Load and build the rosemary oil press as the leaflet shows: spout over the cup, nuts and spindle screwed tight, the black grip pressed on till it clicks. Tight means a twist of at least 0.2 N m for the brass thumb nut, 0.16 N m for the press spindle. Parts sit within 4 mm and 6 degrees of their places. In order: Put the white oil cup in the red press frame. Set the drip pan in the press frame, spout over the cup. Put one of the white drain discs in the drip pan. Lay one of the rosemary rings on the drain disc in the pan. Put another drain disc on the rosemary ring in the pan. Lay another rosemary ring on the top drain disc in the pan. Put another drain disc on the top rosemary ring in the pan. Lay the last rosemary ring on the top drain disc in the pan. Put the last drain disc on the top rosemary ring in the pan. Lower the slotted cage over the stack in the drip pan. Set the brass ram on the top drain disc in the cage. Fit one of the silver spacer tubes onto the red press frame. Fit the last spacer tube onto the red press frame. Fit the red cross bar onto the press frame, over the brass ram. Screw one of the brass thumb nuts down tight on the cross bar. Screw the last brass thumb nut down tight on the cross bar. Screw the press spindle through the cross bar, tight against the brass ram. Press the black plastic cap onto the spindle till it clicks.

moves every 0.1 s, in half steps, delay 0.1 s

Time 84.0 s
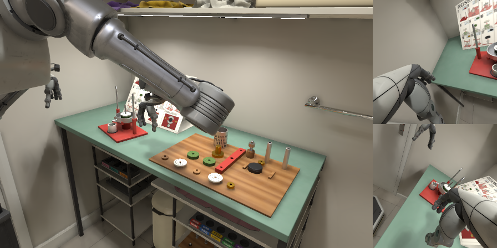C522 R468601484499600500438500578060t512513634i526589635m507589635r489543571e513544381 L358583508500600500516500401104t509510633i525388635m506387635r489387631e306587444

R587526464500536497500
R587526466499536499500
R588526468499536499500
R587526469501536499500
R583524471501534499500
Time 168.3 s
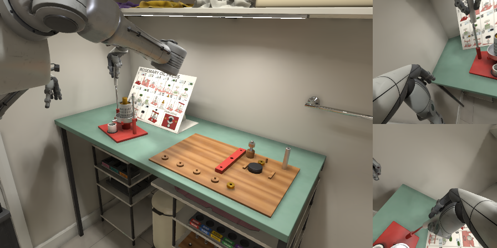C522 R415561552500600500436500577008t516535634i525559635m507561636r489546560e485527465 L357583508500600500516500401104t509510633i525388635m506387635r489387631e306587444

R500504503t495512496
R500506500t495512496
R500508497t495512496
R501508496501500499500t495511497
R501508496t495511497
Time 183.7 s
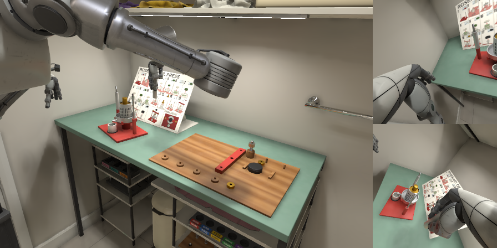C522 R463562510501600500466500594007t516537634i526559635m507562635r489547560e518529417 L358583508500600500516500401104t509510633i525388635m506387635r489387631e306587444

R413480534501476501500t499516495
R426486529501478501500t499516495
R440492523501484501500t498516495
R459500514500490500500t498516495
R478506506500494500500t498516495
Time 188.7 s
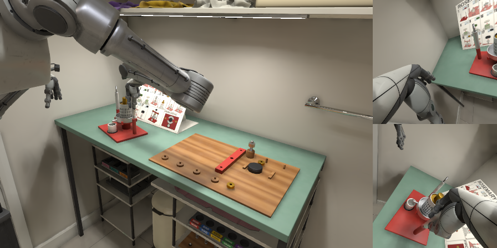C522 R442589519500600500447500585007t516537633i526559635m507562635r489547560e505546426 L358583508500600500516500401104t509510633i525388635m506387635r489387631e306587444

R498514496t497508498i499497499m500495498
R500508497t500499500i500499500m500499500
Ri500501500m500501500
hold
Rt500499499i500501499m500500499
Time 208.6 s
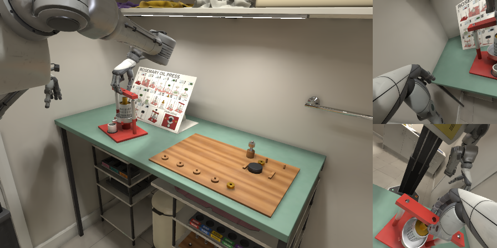C522 R429576536500600500423500437024t515531634i526571635m507572635r489546560e476520474 L357583508500600500516500401104t509510633i525388635m506387635r489387631e306587444

Rt503533487
R501500496t503533487
R501504496t503533487
R503508497t503533487
R501508496t503533487
R501508496t503533487
Rt503533487
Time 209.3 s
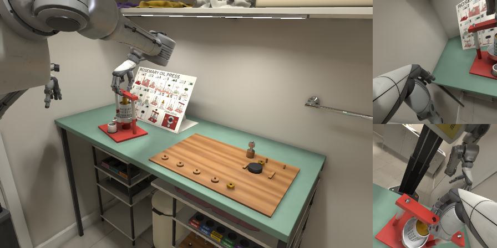C522 R429578536500600500423500437024t515531634i526571635m507571635r489546560e475521474 L357583508500600500516500401104t509510633i525388635m506387635r489387631e306587444

Rt503533487
Rt503533487
Rt503533487
R501498496t502529490i498485496m499485494
Rt501512497i499494499m499494498
Rt500499500i500501500m500500501
R503498497m500501500
hold
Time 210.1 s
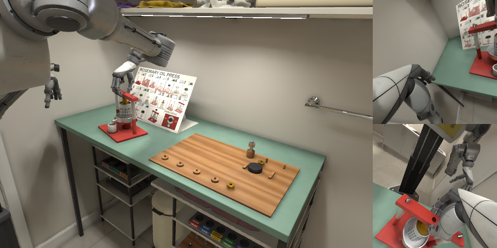C522 R429579536500600500423500437026t515530634i526572636m507572635r489546560e475521474 L357583508500600500516500401104t509510633i525388635m506387635r489387631e306587444

Rt500500499i500501500m500501499
R500498497t500498500i500502500m500501500
Rt499493500i500506500m500506500r500499502
Rt498490500i500509499m500510499r500499506
Rt499493500i500506500m500507500r500498508
Ri500502500m500502500r500498507
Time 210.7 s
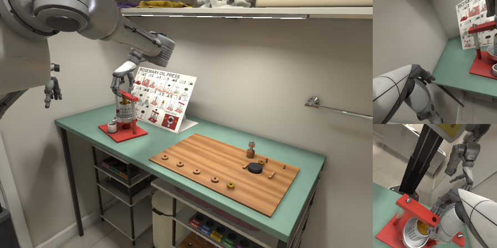C522 R429579536500600500423500437043t514522634i526581635m507581635r489545564e475521474 L357583508500600500516500401104t509510633i525388635m506387635r489387631e306587444

Rr500499505
R500496497t500502500m500499500r500499504
R494480492500502500500t500503500i500497500m500497500
R487460485500506500500t500506500r500500501
R476456461500516500500t500499500i500499500m499500500
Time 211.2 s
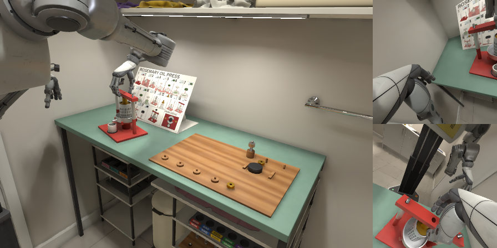C522 R428576535500600500422500437041t514522634i526580635m507580635r489543571e477520473 L357583508500600500516500401104t509510633i525388635m506387635r489387631e306587444

R464466433500526500500t500499500i500499500m499500500e558512459
R475486407500532500500t500499500m500499500
R494502395499536501500
R520516395497538503500
R540524400497536503500
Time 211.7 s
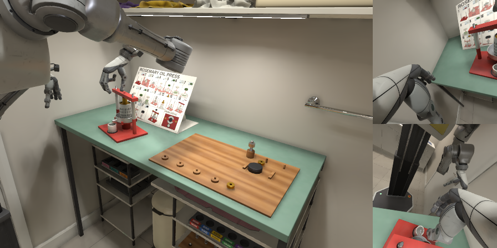C522 R423571515501600501408501460039t514523634i526578635m507579635r489543571e497527455 L357583508500600500516499401104t509510633i525388635m506387635r489387631e306587444

R552528407499536501500
R558528412499536501500
R564528418499534501500
R568530422499534501500
R571530424499534501500
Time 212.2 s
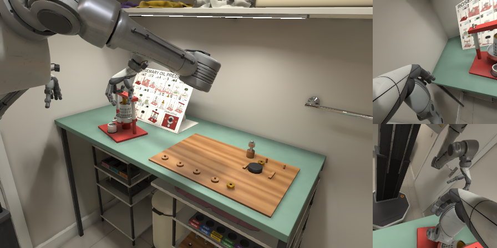C522 R438579492500600500400500492039t514523634i526578635m507578635r489543571e514532423 L358583508500600500516500401104t509510633i525388635m506387635r489387631e306587444

R574528427500536500500
R577528430500536500500
R579528431500534500500
R579528434499534499500
R580530435499536499500
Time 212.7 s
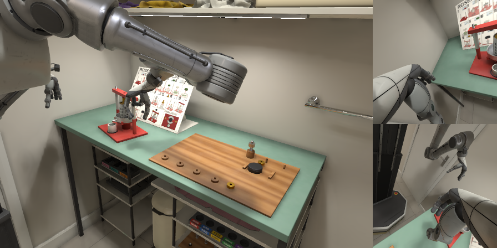C522 R459586473500600501403500525039t514523634i526578635m507578635r489543571e523527389 L358583508500600500516500401104t509510633i525388635m506387635r489387631e306587444

R580530435500536500500
R582528437500534500500
R582526440499534499500
R583528441500536497500
R583528441500536497500
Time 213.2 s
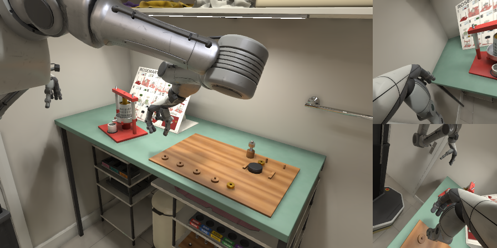C522 R482594457500600500416500555039t514523634i526578635m507578635r489543571e523513363 L358583508500600500516500401104t509510633i525388635m506387635r489387631e306587444

R583528441500536500500
R585526442500534500500
R585528442500534497500
R586528444500536497500
R585528442499536499500
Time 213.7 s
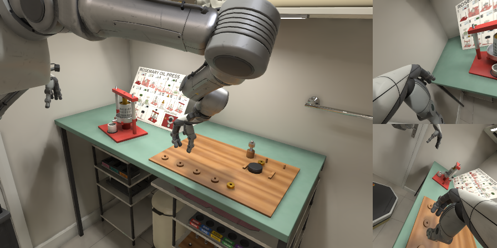C522 R505602441500600500439500579039t514523634i526578635m507578635r489543571e520501351 L358583508500600500516500401104t509510633i525388635m506387635r489387631e306587444

R587526442499536499500
R586526444500536497500
R583526447500534497500e494492486
R579524448499532499500
R569520456499528499500
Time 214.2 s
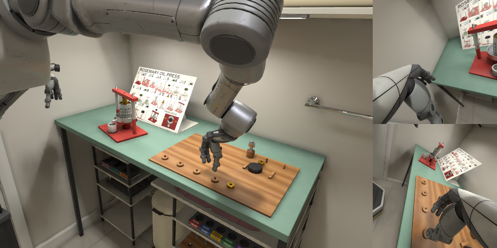C522 R528610427500600500467500594039t514523634i526578635m507578635r489543571e518498346 L358583508500600500516500401104t509510633i525388635m506387635r489387631e306587444

R557518463501524499500
R542512473501518499500
R531508479499512499500
R517504488499506499500
hold
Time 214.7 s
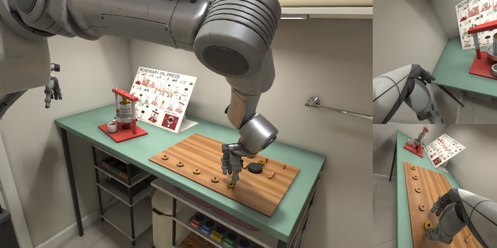C522 R541614419500600500484500599039t514523634i526578635m507578635r489543571e516501343 L358582508500600500516500401104t509510633i525388635m506387635r489387631e306587444

hold
hold
hold
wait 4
R496496502
hold
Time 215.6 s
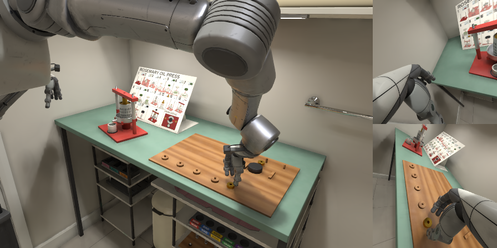C522 R541614419500600500485500599039t514523634i526578635m507578635r489543571e516501343 L358583508500600500516500401104t509510633i525388635m506387635r489387631e306587444

R496498502
hold
hold
R496516499
R494532500500502500500
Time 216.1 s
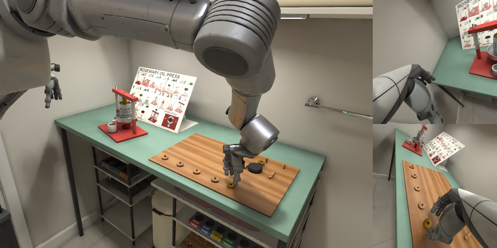C522 R541614420500600500485500599039t514523634i526578635m507578635r489543571e516503343 L358583508500600500516500401104t509510633i525388635m506387635r489387631e306587444

R494532500
R497522500t500501500i500498500m500499500
R496512499t501504500i500495500m500495500
R497504500i500495500
Rt501504500i500495500m500495500
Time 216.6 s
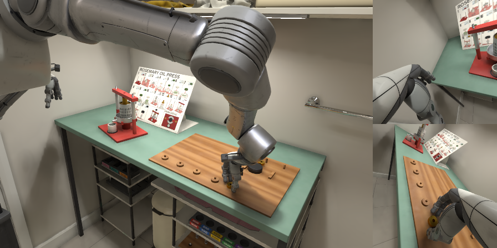C522 R540621420500600500485500599034t514525634i526575635m507576635r489543571e515508343 L358583508500600500516500401104t509510633i525388635m506387635r489387631e306587444

Rt500503500i500495500m500495500
Rt500503500i500495500
Rt500503500i500495500m500495500
Rt501503500i500495500m500495500
Rt501504500i500495500m500495500
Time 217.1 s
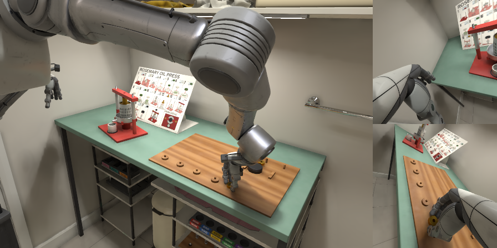C522 R540621420500600500485500599023t515529634i526568635m507569635r489543571e515508343 L358583508500600500516500401104t509510633i525388635m506387635r489387631e306587444

Rt500499500i500499500m500499500
Rt501507498i499497498m500497498r500500499
R497498497t501515496i498494497m499494497r500500497
Rt502521494i498491497m499492496
Rt502519495r500500497
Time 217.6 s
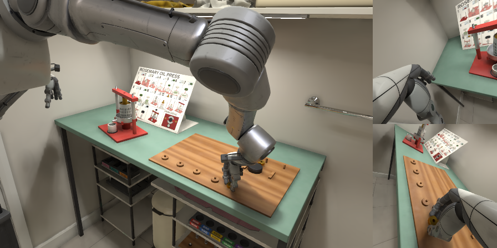C522 R540621420500600500485500599019t515531634i525566635m507567635r489543569e515508343 L358583508500600500516500401104t509510633i525388635m506387635r489387631e306587444

Rt501519494i499490497m500491496r500500497
R496494502t501518495r500500497
R489474506500498500500t501518495r500500497
R478454512500494500500t501518495r500501497e512450508
R451446525499486499500t501519494r500501497
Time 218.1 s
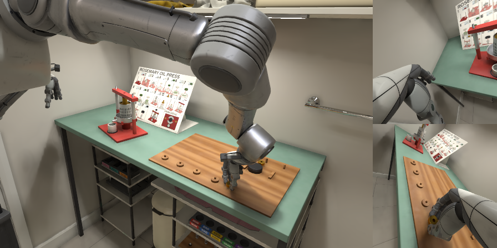C522 R539618421500600500484500599018t515531634i526565635m507567635r489543565e517503344 L358583508500600500516500401104t509510633i525388635m506387635r489387631e306587444

R426450540500478500500t501519494m499491497r500501497
R411456551500474500500t501519494
R407462555500474500500t501518495r500501498
R404466558501472501500t501518494
R404470555501472501500t501518494r500502499
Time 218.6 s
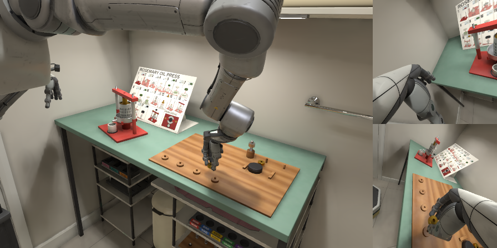C522 R519607433501600499464501593018t515531634i526565635m506566635r489545561e520494350 L358583508500600500516500401104t509510633i525388635m506387635r489387631e306587444

R403472557501472501500t501519494
R401472558501472501500t501518494m500491496
R404470558501472501500t501518495
R406470559501472501500t500518495
R406470562501472501500t500518495
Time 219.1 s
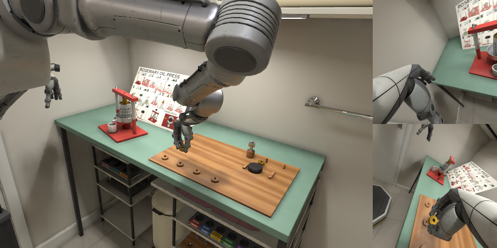C522 R497600446501600500444500583018t515532634i526565635m507566635r489547560e521503354 L358582508500600500516500401104t509510633i525388635m506387635r489387631e307587444

R407470564500472500500t500519494
R410470561499472501500t500519494
R408470562500472503500t500519494
R408470562501472501500t500519494
R410470563500474500500t500519494
